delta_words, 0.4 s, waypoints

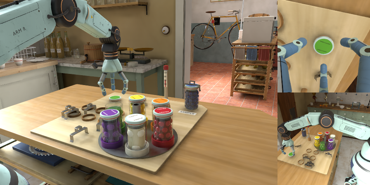R -129 307 1030, 0 100 0, 78 0 63, 81, tips 0 -49 147, 42 24 146, -42 24 147. Base. Camera 366, -1 30 95, 100 4 0

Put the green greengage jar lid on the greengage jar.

R right 2 down 20 tipaway 0 close 15t500509500i493496500m507497500 B501501500
